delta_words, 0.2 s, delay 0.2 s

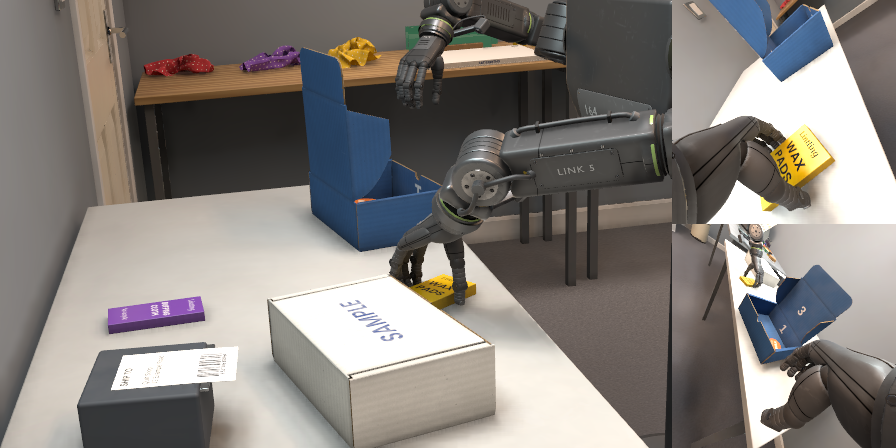R 144 317 1772, -5 100 -7, -59 -9 -80, 53, tips 12 7 104, 18 72 105, 3 73 105, -10 73 102, -23 72 91. L 98 454 1178, 0 100 0, 66 0 -75, 65, tips 12 0 105, 18 -78 105, 3 -78 105, -11 -77 102, -23 -82 89. Base. Camera 1270, -2 29 96, 100 7 0

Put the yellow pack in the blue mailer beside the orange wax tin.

R right 0 tipaway 0t500500500i500500500m500500500r500500500l500500500 L right 0 close 25t500494500i500507500m500506500r501507500l500514503 B500500500
